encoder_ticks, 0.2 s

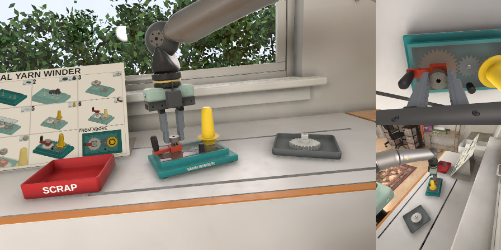R joints -14 50 55 81 -42 71 -127, 453 430 76, 0 -1 -100, 35 -94 0, 26. Torso joints 392. Camera -106 393 242, 97 0 -24, -2 -100 -9
1887,2616,2673,2966,1575,2857,598,26,392

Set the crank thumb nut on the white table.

1890,2621,2682,2967,1567,2860,605,0,393
